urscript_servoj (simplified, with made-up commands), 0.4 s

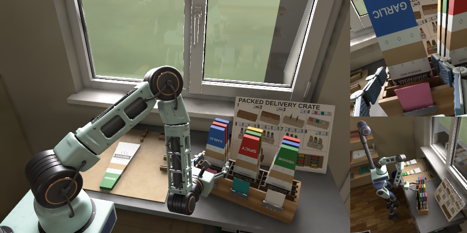R joints 38 60 -29 131 140 98 15, 414 -365 148, 94 -26 -23, -27 -96 0, 97. Torso joints 383. Base. Camera -342 -384 846, 82 18 -55, 21 -98 -1
servoj([0.6616, 1.0451, -0.5085, 2.2860, 2.4366, 1.7104, 0.2580])
rq_move(76)
set_torso([0.383])
set_base([0.000, 0.000, 0.0000])

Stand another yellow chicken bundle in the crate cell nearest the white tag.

servoj([0.7291, 1.0100, -0.5046, 2.3408, 2.3423, 1.7320, 0.1905])
